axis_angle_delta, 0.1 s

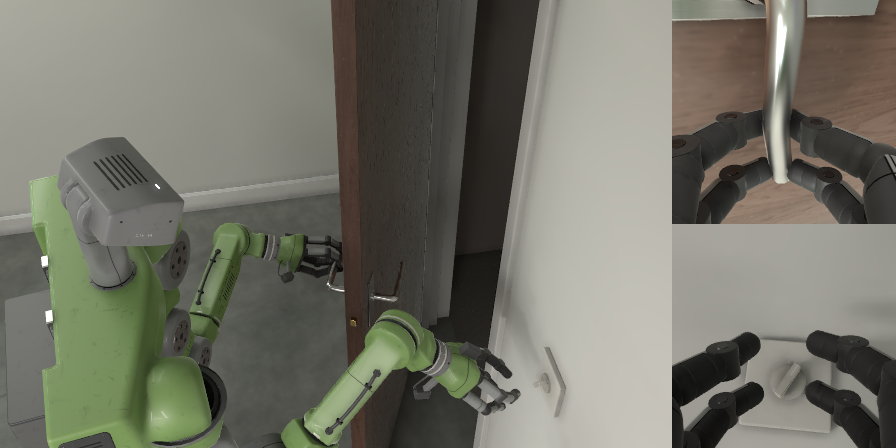R 615 -160 1211, 74 -18 -65, 15 98 -11, 28, tips 18 -22 147, 18 22 147, -18 22 147, -18 -22 147. L 485 401 1017, 91 -26 -33, -30 16 -94, 0, tips 19 4 144, 18 -11 144, -18 -14 146, -18 10 145. Camera 133 -881 2442, 19 69 -70, 95 -30 -4

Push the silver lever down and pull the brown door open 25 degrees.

right position: 0.0 -0.1 0.0; gripper: 2.8; thumb: 0.0 0.0 0.0; index: 0.0 0.0 0.0; middle: 0.0 0.0 0.0; ring: 0.0 0.0 0.0
left position: -0.5 0.3 0.3; rotation: 0.38 -0.17 -0.91 1.9; thumb: 0.0 0.1 0.0; index: 0.0 -0.1 0.0; middle: 0.0 0.0 0.1; ring: 0.0 -0.1 0.0
